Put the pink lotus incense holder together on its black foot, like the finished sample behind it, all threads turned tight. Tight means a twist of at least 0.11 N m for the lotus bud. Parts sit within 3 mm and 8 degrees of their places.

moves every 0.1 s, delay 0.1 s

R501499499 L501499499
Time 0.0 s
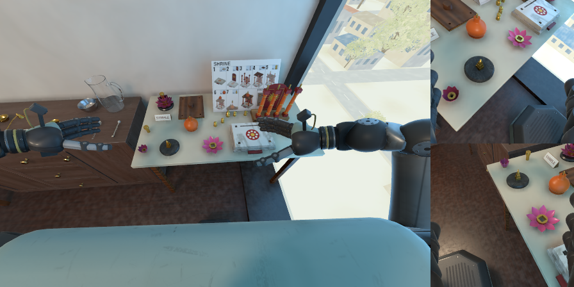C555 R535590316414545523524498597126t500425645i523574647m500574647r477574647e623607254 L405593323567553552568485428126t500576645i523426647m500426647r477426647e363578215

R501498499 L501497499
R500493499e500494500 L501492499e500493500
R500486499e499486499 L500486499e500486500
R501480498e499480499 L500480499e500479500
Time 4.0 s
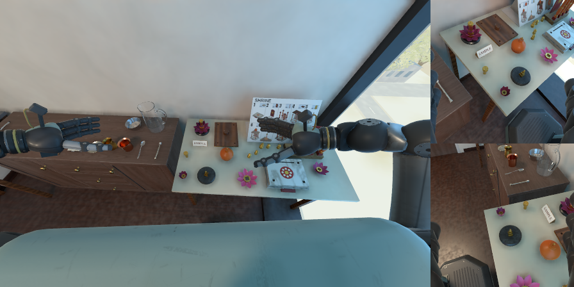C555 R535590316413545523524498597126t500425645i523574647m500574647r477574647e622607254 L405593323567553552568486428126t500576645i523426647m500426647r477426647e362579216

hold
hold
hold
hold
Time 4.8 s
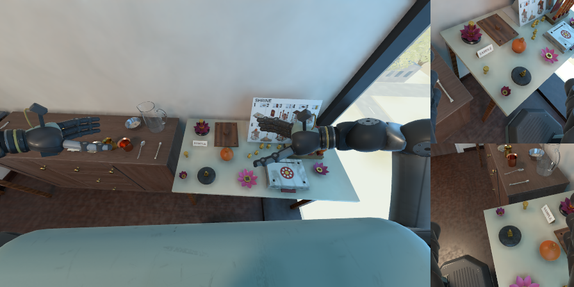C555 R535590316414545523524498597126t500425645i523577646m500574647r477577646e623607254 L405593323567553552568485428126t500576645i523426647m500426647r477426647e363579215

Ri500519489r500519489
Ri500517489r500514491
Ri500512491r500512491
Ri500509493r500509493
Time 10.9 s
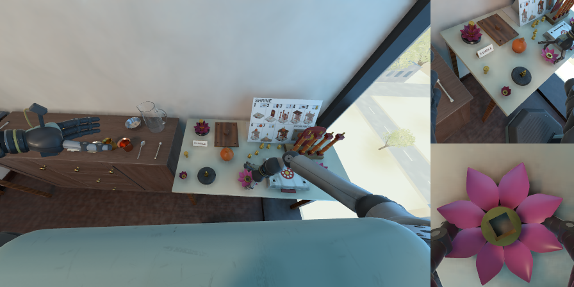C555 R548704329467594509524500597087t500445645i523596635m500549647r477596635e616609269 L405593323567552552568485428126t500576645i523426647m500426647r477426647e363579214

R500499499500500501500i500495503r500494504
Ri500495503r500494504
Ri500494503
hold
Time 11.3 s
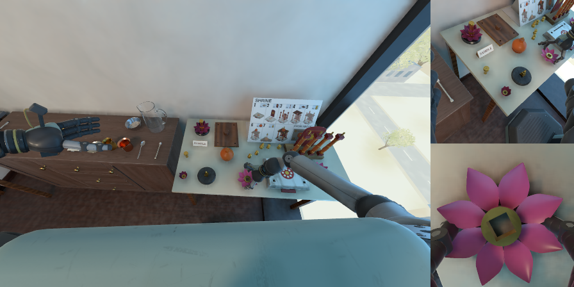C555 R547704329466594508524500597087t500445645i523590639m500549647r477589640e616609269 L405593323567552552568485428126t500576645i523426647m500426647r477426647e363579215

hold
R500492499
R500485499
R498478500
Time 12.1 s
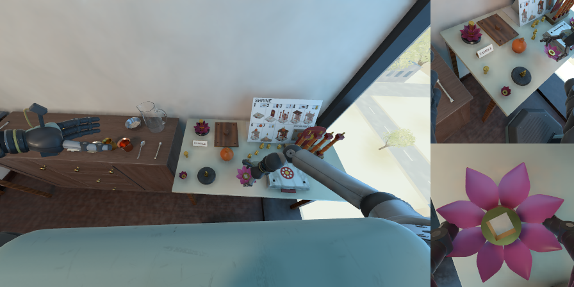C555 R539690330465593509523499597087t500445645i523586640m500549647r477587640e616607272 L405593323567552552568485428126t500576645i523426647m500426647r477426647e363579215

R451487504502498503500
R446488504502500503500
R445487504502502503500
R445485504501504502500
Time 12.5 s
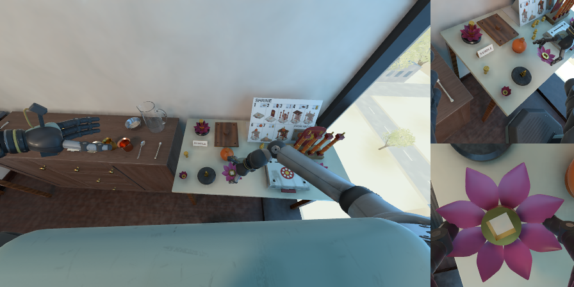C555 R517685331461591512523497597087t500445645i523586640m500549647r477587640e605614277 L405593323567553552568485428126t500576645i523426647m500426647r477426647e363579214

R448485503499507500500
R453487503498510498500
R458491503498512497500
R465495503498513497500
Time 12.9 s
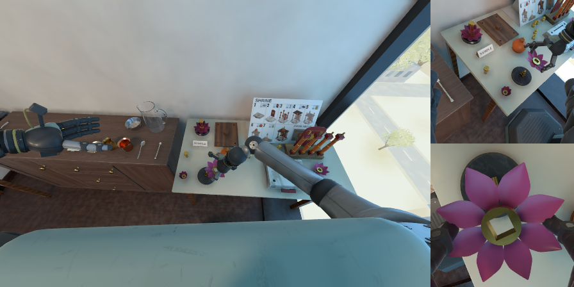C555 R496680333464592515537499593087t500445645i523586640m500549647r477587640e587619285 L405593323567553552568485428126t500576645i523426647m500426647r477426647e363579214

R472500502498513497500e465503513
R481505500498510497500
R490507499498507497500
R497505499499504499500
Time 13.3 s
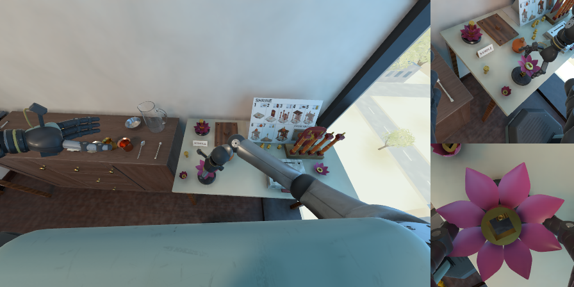C555 R487682334472594517551500586087t500445645i523586640m500549647r477587640e575620289 L405593323567552552568485428126t500576645i523426647m500426647r477426647e363579214

R500501499
hold
R501499499500500500500
hold
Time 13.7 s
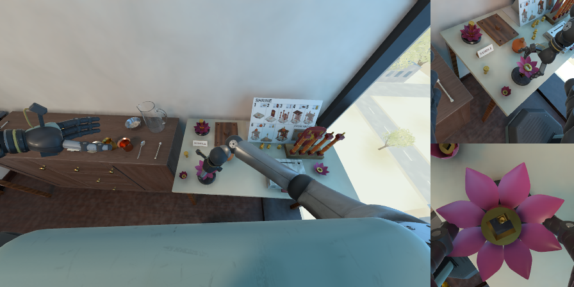C555 R486683334472594517552500586087t500445645i523586640m500549647r477587640e575620289 L405593323567552552568485428126t500576645i523426647m500426647r477426647e363579214

R500499499500500499500
R501502499498501496500
R501507499495501494500
R500513500495501494500
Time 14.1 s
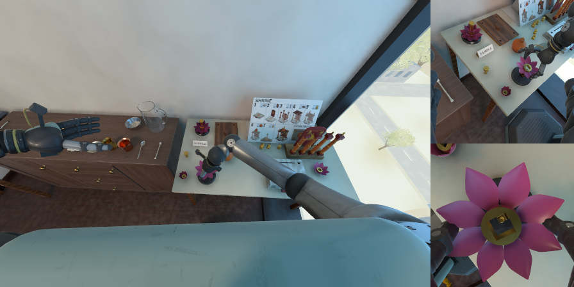C555 R486684334477596514552501585087t500445645i523586640m500549647r477587640e570620291 L405593323567552552568485428126t500576645i523426647m500426647r477426647e363579215

R500517500497500496500
R501517499499500498500
R501516498
R502513498
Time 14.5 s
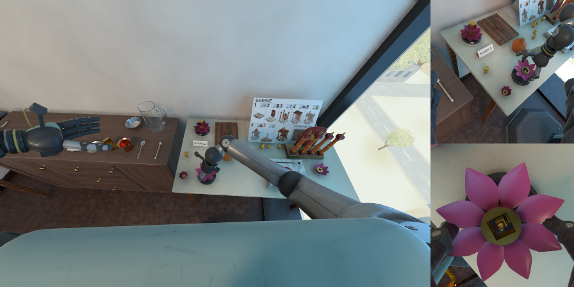C555 R486692334481598511553501585087t500445645i523586640m500549647r477587640e567620291 L405593323567552552568485428126t500576645i523426647m500426647r477426647e363579214

R502510499
R501505500
hold
hold
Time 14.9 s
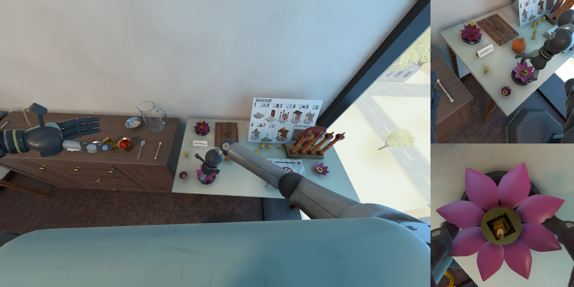C555 R486695334481598511553501585087t500445645i523586640m500549647r477587640e568620290 L405593323567552552568485428126t500576645i523426647m500426647r477426647e363579214

hold
R501499498
R501501498
R501502499
R501503499
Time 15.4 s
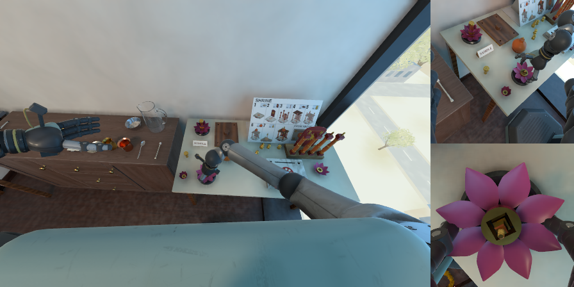C555 R486696334481598511553501585087t500445645i523586640m500549647r477587640e568620290 L405593323567552552568485428126t500576645i523426647m500426647r477426647e363579214

R500504499
R501505499
R501504499
R501504499
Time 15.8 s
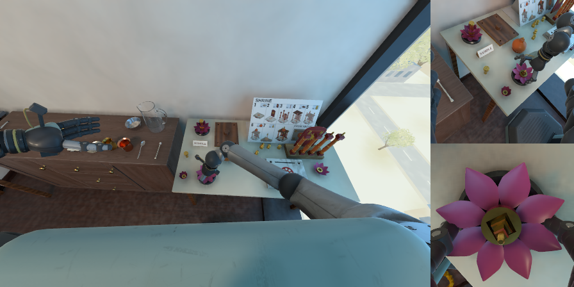C555 R486698334481598511553501585087t500445645i523586640m500549647r477587640e568621290 L405593323567552552568485428126t500576645i523426647m500426647r477426647e363579214

hold
R501500499
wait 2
Rt500502500m500497500
R501499499t500500499m500500501
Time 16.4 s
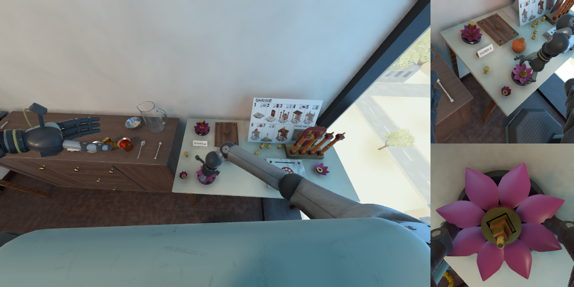C555 R486699334481598511553501585087t500445645i523586640m500549647r477587640e568621289 L405593323567552552568485428126t500576645i523426647m500426647r477426647e363579214

Rt500499500m500501500
Rt500499500
Rt500499501m500501500
Rt500498500m500501500
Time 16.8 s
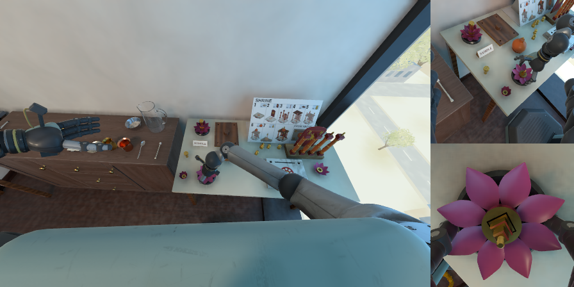C555 R486699334481598511553501585090t500443645i523586640m500551647r477587640e568621289 L405593323567552552568485428126t500576645i523426647m500426647r477426647e363579214

Rt500495500i500501499m500505500r500501499
Ri500508495m500508500r500508495
Rt500497500i500509494r500511492
Rt500499500i500513492m500504500r500512492
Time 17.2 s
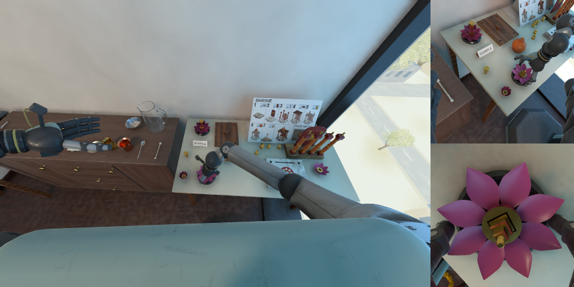C555 R486699334481598511553501585101t500439645i523592637m500558647r477593637e568621289 L405593323567552552568485428126t500576645i523426647m500426647r477426647e363579214

Rt500501500i500509494m500501500r500508493
Ri500507495
Rr500503497
Ri500503497
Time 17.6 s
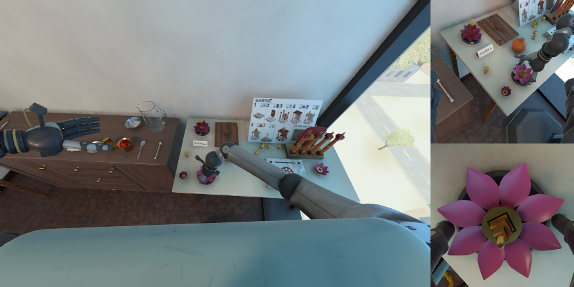C555 R486699334481598511553501585101t500440645i523601630m500559647r477602629e568621289 L405593323567552552568485428126t500576645i523426647m500426647r477426647e363579214

Ri500502498
hold
Ri500503498r500501500
hold
Ri500502498
R503494500t500503500m500498499
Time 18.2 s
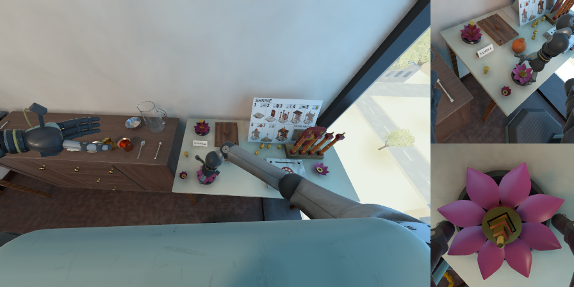C555 R486699334481598511553501585101t500440645i523603629m500559647r477603629e568621289 L405593323567552552568485428126t500576645i523426647m500426647r477426647e363579214

R506485500t500505500m500494499
R514478502501502501500m500496500e512497502
R526477504502505502500m500495500
R538479506503507503500t500502500m500496500
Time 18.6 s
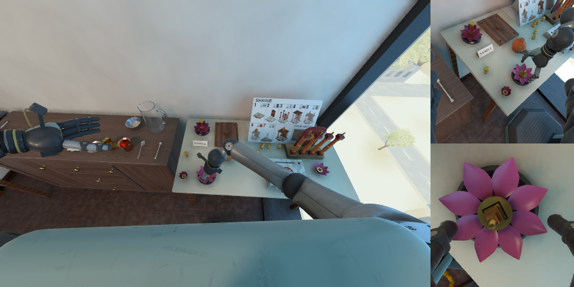C555 R493691335480597514556500583092t500444645i523603629m500554647r477603629e574620289 L405593323567552552568485428126t500576645i523426647m500426647r477426647e364579214

R548482508503508503500t500502500m500496500
R555486510504509503500t500503500
R557490510504510504500t500499500e549490481
R557494510504510504500t500503500i500497503m500493500r500498501
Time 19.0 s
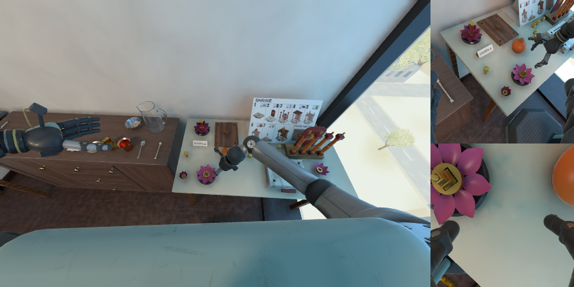C555 R514685340477595522567499575087t500446645i523603629m500550647r477603629e593618282 L405593323567552552568485428126t500576645i523426647m500426647r477426647e363579214

R559495511505510503500t500501500i500499500m500499500r500499500
R558497510505510503500m500499500r500500499
R559497509505510503500t500502500m500503500
R558498508505510503500i500504496r500501500e538479475
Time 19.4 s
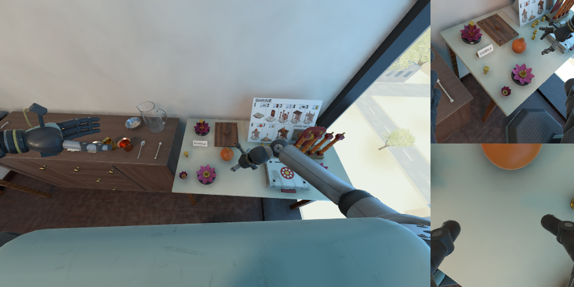C555 R536684345477592530576498565084t500447645i523599632m500548647r477601630e608613274 L405593323567552552568485428126t500576645i523426647m500426647r477426647e363579214

R558498507505510503500i500504496r500500501
R559498505504510503500i500504496r500501500
R559498503504510503500i500504496
R559498503505511503500i500504496
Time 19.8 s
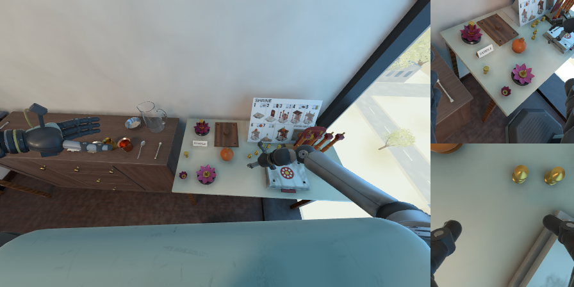C555 R564683348478589540586498551084t500448645i523599633m500550647r477603629e626602261 L405593323567552552568485428126t500576645i523426647m500426647r477426647e363579214

R559498501505511503500i500504496
R558497499504511503500e522472482
R558497498504511502500
R559497496504511502500
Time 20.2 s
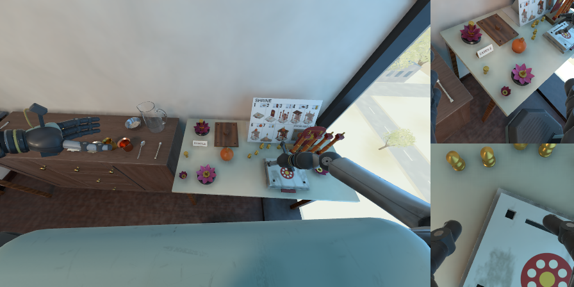C555 R590682349482585549593499536084t500448645i523598633m500550647r477603629e635590252 L405593323567552552568485428126t500576645i523426647m500426647r477426647e362579215

R558498494504511502500i500504496
R558498493504511501500
R557498492504511501500
R558498491504511501500
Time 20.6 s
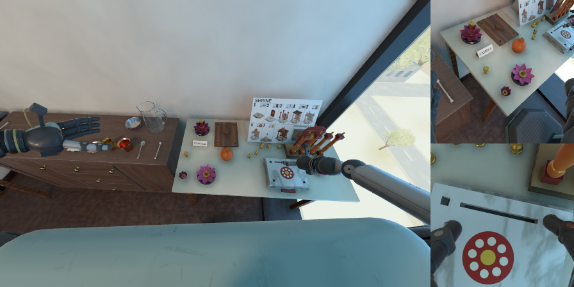C555 R615682347489582556598499520084t500448645i523598633m500550647r477603629e641579246 L405593323567552552568485428126t500576645i523426647m500426647r477426647e362579215

R558499490503512501500i500504496
R556500491503512501500e505484497
R555502492503511500500
R550505494503510500500e499504494
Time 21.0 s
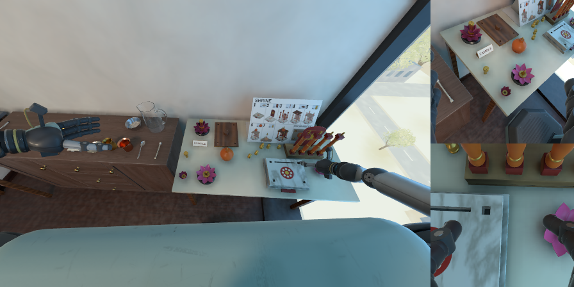C555 R640682344498580560600500503084t500448645i523598633m500550647r477603629e643572245 L405593323567552552568485428126t500576645i523426647m500426647r477426647e362579215

R545508495503510500500i500504496e494518487
R538510496502509499500e491528488
R530513498502507499500e488532491
R521514501502506500500e486533496
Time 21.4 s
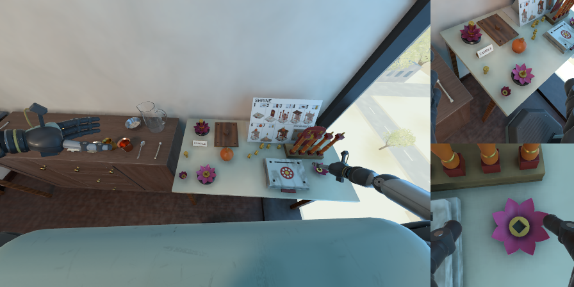C555 R657687343505578563600500491084t500448645i523598634m500550647r477603629e639582240 L405593323567553552568485428126t500576645i523426647m500426647r477426647e362579215

R512514503501505500500e486530499
R505511503i500504496e489521501
hold
hold
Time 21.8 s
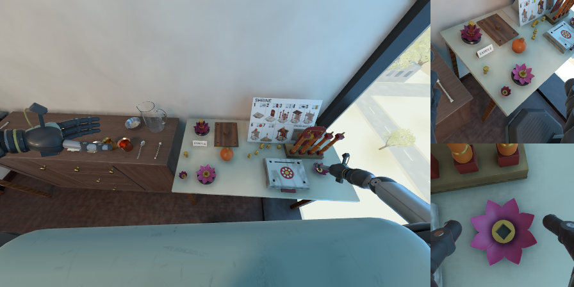C555 R660691345508577563599501487084t500448645i523597634m500550647r477603629e635591240 L405593323567553552568485428126t500576645i523426647m500426647r477426647e362578215

hold
hold
R499507497500501499500i500504497e494510498
R499516495501501499500e488519497
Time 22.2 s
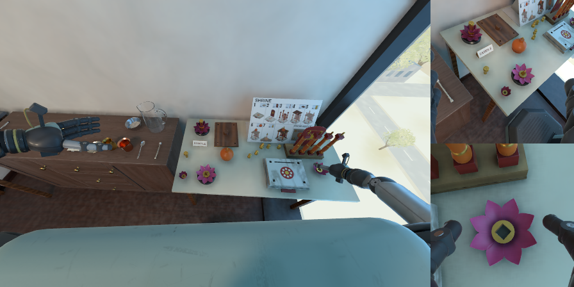C555 R660692344509577563599500486084t500448645i523597634m500550647r477603629e634593240 L405593323567553552568485428126t500576645i523426647m500426647r477426647e362579215

R499521495
R500520497i500504496
R500516499
R499512499i500504497
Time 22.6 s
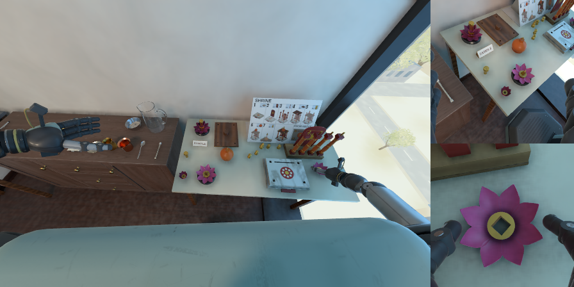C555 R660701343509576564599500486084t500448645i523599632m500550647r477603629e629600241 L405593323567553552568485428126t500576645i523426647m500426647r477426647e362579215

R500506499
R500501499
Ri500501499
hold
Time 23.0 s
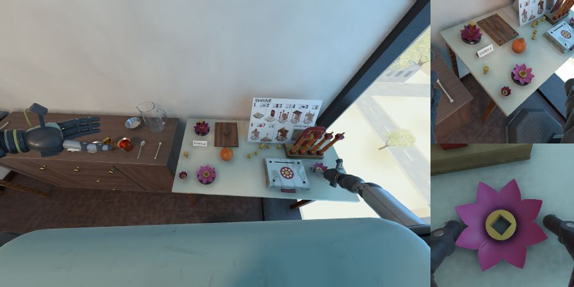C555 R660703343509576564599500486084t500448645i523603629m500550647r477603629e629601242 L405593323567553552568485428126t500576645i523426647m500426647r477426647e362579215

Rt500502500m500498500
Rt500505500m500495500
hold
Rt500504500m500495500
Rm500495500
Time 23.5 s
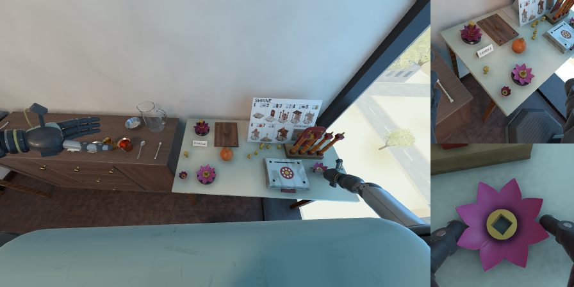C555 R660703343509576564599500486076t500452645i523602629m500545647r477603629e629601242 L405593323567553552568485428126t500576645i523426647m500426647r477426647e362579215

Rt500502500m500495500
Rt500502500m500495500
Rt500499500m500499500
Rt500501500i500498502m500497500r500498501
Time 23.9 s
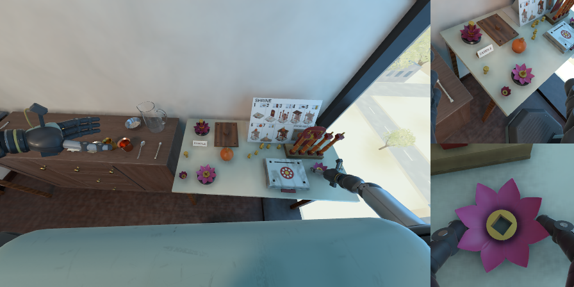C555 R660703343509576564599500486071t500453645i523602629m500542647r477603629e629601242 L405593323567553552568485428126t500576645i523426647m500426647r477426647e362579215

Ri500496504r500497503
Rt500503500m500496500r500497503
Rr500499501
hold
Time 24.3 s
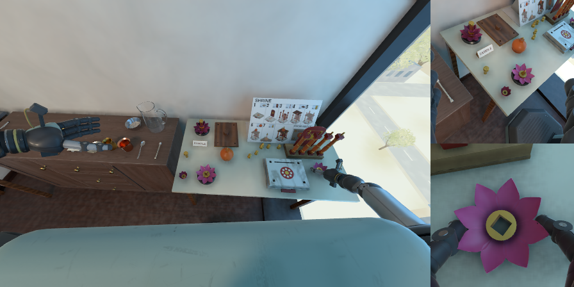C555 R660703343509576564599500486070t500453645i523599633m500541647r477599633e629601242 L405593323567553552568485428126t500576645i523426647m500426647r477426647e362579215

R500498499t500503500m500496500
R499493499r500499501
R496487499
R491482500500499499500
R485480500500498499500
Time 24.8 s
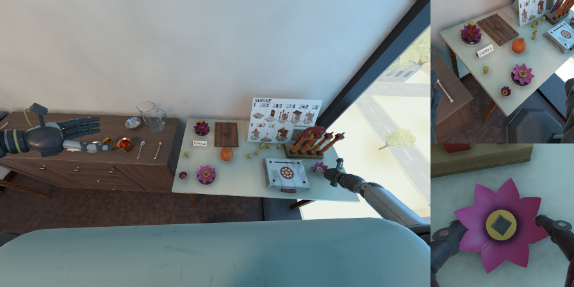C555 R659700343509577564599500486070t500453645i523599633m500541647r477598633e630598239 L405593323567553552568485428126t500576645i523426647m500426647r477426647e362579215

R477481499500496499500
R472483499500495499500
R471487500500495499500e506490493
R476491500500496499500
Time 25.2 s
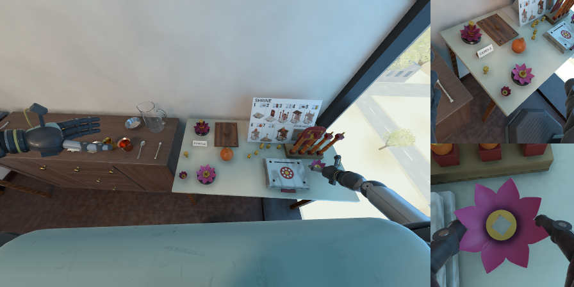C555 R649692343507576564600498491070t500453645i523599633m500541647r477598634e633594235 L405593323567553552568485428126t500576645i523426647m500426647r477426647e362579215

R486495499500497499500
hold
hold
hold
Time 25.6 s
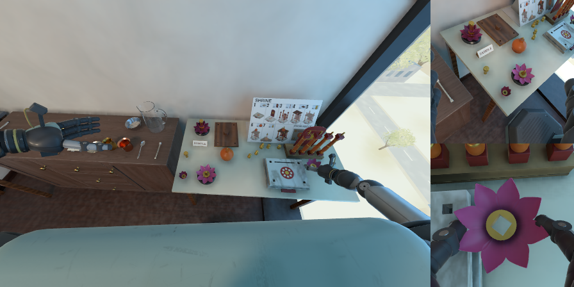C555 R644690343506577564600496495070t500453645i523599633m500541647r477598634e634593234 L405593323567553552568485428126t500576645i523426647m500426647r477426647e362579215

R488496500500498500500
R476493500500496499500
R466492500500495498500
R458492500500493498500
